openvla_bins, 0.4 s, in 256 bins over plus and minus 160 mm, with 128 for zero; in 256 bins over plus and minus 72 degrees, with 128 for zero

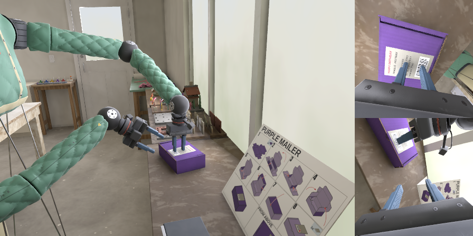R -84 100 1017, 82 47 31, 53 -84 -14, 60. L 7 142 1191, -1 96 27, -92 10 -39, 31. Base. Camera 560, -4 -96 -29

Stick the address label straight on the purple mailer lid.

128 128 127 128 128 128 138 127 130 129 132 130 120 73 128 128 128
